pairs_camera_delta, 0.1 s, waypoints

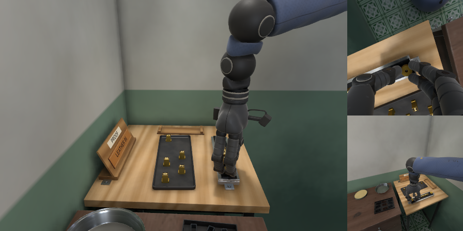R 146 130 645, 1 93 36, -51 32 -80, 13, tips 0 -18 176, 15 16 177, -15 18 178. Base. Camera 406, -1 -93 -36

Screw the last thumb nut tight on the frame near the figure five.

position x=+0 y=+1 z=-1 rotation rx=+0.3 ry=+22.4 rz=+8.7 grip=-12 thumb thumb_x=+0 thumb_y=+9 thumb_z=-3 index index_x=+0 index_y=-5 index_z=-2 middle middle_x=+0 middle_y=-5 middle_z=-2 | base forward=+0 left=+0 turn_left=+0.0
